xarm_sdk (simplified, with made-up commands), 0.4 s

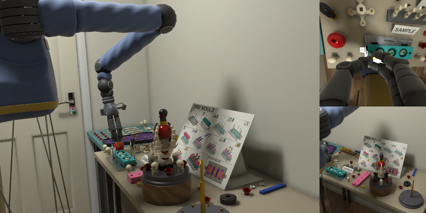R 457 170 107, 9 -14 -99, 0 -99 15, 0, tips 0 -10 176, 15 11 179, -15 1 174. Base. Camera 50 -1443 505, 37 92 -15, 92 -38 -5
arm.set_servo_cartesian([456.7, 170.2, 107.4, 171.6, -5.0, 1.0])
arm.set_gripper_position(0)
arm.move_thumb(0.0, -9.8, 175.7)
arm.move_index(15.2, 11.4, 178.6)
arm.move_middle(-15.2, 1.2, 174.1)
base.move(0.0, 0.0, 0.0)

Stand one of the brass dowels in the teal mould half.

arm.set_servo_cartesian([451.0, 170.9, 105.3, 171.0, -5.5, 1.0])
arm.move_thumb(0.0, 2.1, 170.1)
arm.move_index(15.2, -8.0, 169.1)
arm.move_middle(-15.2, -1.7, 172.5)
